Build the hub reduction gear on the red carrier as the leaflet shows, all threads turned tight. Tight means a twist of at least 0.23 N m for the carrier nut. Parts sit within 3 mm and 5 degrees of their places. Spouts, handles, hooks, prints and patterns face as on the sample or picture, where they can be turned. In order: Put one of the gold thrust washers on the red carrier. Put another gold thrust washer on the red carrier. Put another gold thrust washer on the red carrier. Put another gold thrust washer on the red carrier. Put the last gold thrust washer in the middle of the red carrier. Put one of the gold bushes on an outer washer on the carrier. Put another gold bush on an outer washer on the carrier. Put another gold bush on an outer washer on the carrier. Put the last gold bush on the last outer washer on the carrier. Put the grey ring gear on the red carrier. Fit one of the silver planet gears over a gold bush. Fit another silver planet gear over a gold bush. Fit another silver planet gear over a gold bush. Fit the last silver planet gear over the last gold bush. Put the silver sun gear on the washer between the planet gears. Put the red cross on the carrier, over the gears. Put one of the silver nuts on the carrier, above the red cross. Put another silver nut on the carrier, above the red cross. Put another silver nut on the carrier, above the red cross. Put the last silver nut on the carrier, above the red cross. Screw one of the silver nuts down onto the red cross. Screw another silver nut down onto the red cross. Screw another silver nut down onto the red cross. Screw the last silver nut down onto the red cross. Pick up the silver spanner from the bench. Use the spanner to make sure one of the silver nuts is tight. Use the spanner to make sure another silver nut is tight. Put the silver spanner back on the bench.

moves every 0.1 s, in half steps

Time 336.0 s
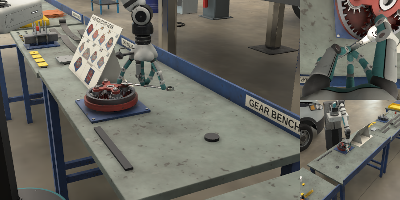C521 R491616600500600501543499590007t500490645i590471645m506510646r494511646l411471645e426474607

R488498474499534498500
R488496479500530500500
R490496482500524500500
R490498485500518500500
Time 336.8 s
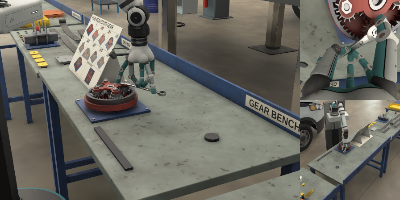C521 R488616595501600501567499574007t500490645i590471645m506510646r494511646l411471645e425473604

hold
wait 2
R501498502498490501500
R506498506498482501500
R506496503
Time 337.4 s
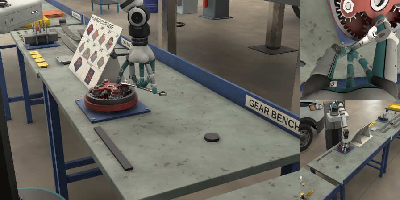C521 R488616596500600500564500577007t500490645i590471645m506510646r494510646l411471645e426473605

R506496499
R507496496
R510496492
R517494489502502499500
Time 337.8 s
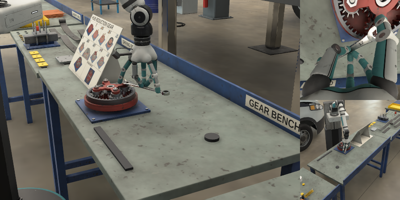C521 R491615595500600500561500579007t500490645i590471645m506511646r494510646l411471645e426474605

R520492487
R512486489
R498478488
R486474478500504500500
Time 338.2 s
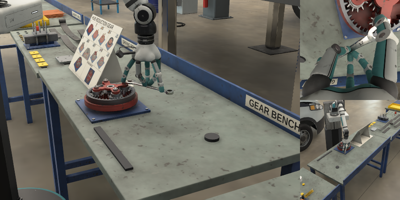C521 R494613593500600501562499579007t500490645i590471645m506511646r494510646l411471645e426474603

R478474469500510500500
R477480462500516500500
R477484462500520500500
R478488464500524500500
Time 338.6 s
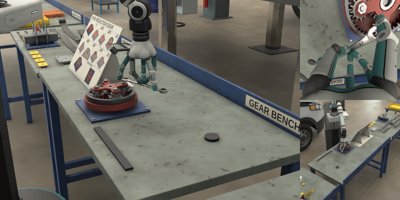C521 R490609587500600501568499573007t500490645i590471645m506511646r494510646l411471645e423470600

R477488467500524500500
R477490467498522501500
R479492466498522501500
R480494468500522500500
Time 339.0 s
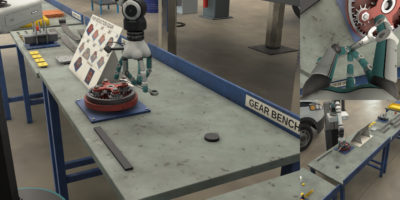C521 R485607579500600500581500558007t500490645i590471645m506511646r494510646l411471645e420468596

R480494468500522500500
R479496466500522500500
R476498465500524500500
R476504465500524500500
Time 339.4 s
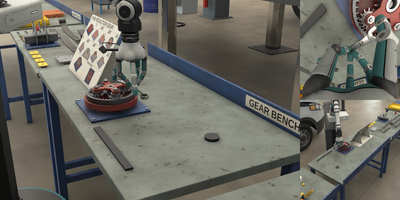C521 R481607572500600500590500543007t500490645i590471645m506511646r494510646l411471645e418466593

R478510464500522500500
R481520469500516500500
R482528476500512500500
R488528486
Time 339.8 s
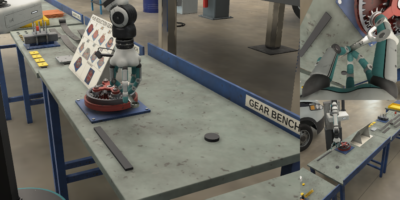C521 R477611566500600501595500532007t500490645i590471645m506511646r494510646l411471645e418469588

R494520494
R497510499
R499502498
hold
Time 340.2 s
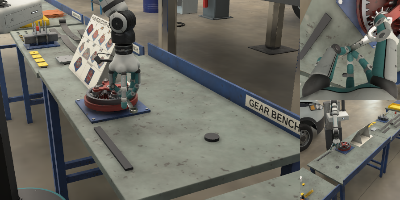C521 R476615564500600500595500531007t500490645i590471645m506511646r494510646l411471645e419471587

hold
hold
R495498503
R490500508500502500500
R490500510
